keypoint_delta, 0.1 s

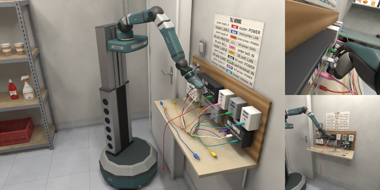R 360 597 1285, 51 86 3, 15 -5 -99, 3, tips 18 34 106, 19 59 109, 6 45 63. Base. Camera 1664, -1 41 91, 100 3 0

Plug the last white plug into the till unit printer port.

R499499500500500504502500495t499498501i499502500m500500501 B500500500
